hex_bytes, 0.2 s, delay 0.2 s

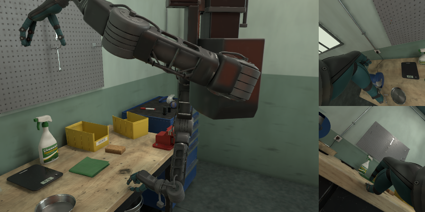R -134 652 993, -73 57 38, -51 -82 27, 8, tips 15 29 124, 16 59 126, 6 43 74, -10 40 66. L -390 11 867, 0 100 0, 99 0 15, 96, tips 15 12 123, 21 -106 124, 4 -106 125, -13 -107 122. Base. Camera 670, 0 26 96, 100 0 0

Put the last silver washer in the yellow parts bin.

8027FD7FA800800800F717FF8148008087EF7FA800800800800800800800800800800800800000800800800800800800800800800800800800800800800
